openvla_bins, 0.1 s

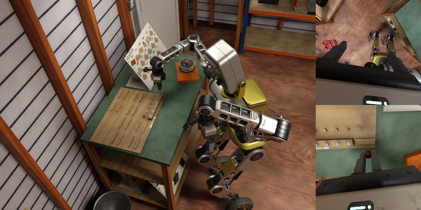R 13 -118 1993, 11 66 75, 14 -75 64, 16. L 198 137 1272, 10 66 75, -24 -71 66, 110. Base. Camera 1527, -10 -66 -75

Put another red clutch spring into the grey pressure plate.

139 114 134 126 117 115 1 128 128 128 128 128 128 255 128 128 128
